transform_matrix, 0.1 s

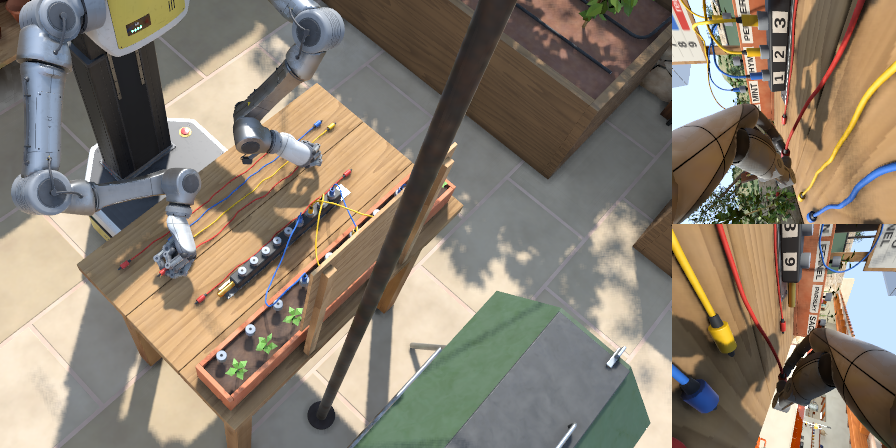R 547 -361 40, -4 -82 -57, 100 -5 0, 0, tips 18 40 122, 19 64 123, 7 49 67, -11 47 60. L 548 190 39, -8 81 -58, -99 -10 0, 0, tips 18 -41 122, 19 -64 124, 7 -49 67, -11 -47 59. Base. Camera 1229 -707 1708, -25 41 -88, 72 68 11
right matrix: 0.028 0.999 -0.038 0.547 0.571 -0.047 -0.820 -0.361 -0.821 0.001 -0.571 0.040; gripper: 0.000; thumb: 0.018 0.040 0.122; index: 0.019 0.064 0.123; middle: 0.007 0.049 0.067; ring: -0.011 0.047 0.060
left matrix: 0.061 -0.995 -0.084 0.548 -0.573 -0.104 0.813 0.190 -0.818 -0.001 -0.576 0.039; gripper: 0.000; thumb: 0.018 -0.041 0.122; index: 0.019 -0.064 0.124; middle: 0.007 -0.049 0.067; ring: -0.011 -0.047 0.059
base: 0.000 0.000 0.000

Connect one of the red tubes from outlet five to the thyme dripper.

right matrix: 0.033 0.999 -0.034 0.549 0.584 -0.047 -0.810 -0.359 -0.811 0.007 -0.585 0.044; thumb: 0.019 0.052 0.117; index: 0.021 0.053 0.118
left matrix: 0.075 -0.994 -0.084 0.549 -0.583 -0.112 0.804 0.191 -0.809 -0.011 -0.588 0.043; thumb: 0.019 -0.053 0.117; index: 0.021 -0.051 0.118; ring: -0.011 -0.047 0.060
